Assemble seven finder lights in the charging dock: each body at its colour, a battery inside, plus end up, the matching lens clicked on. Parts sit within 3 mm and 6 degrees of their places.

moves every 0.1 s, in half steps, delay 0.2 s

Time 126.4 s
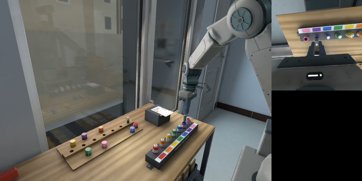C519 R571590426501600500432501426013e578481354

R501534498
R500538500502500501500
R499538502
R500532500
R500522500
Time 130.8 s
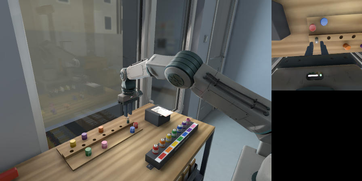C519 R496603440500600500432501426024e543520369

R503518499
R501510498
R500502500
hold
R500500500500500500484
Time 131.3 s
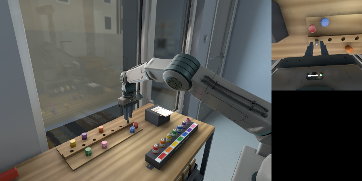C519 R496606440500600500432500426024e542522368

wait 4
R500500500500500500495
hold
hold
R500480500
R504458500
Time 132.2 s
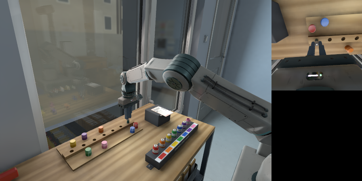C519 R496606440500600500432500426013e542523369

R525434498
R550424496
R577430495
R594444492
R604460493
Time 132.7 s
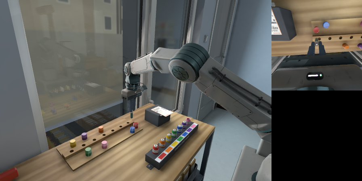C519 R508590440500600501432500426013e548511365

R607468492
R611478493e543448478
R611484493
R612490491
R613494492
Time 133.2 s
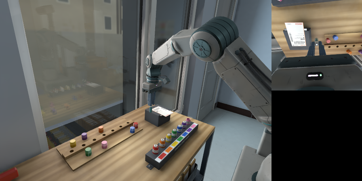C519 R536583438500600501432500426013e560495359

R613496492
R613498494
R613500494
R611504493
R600514493
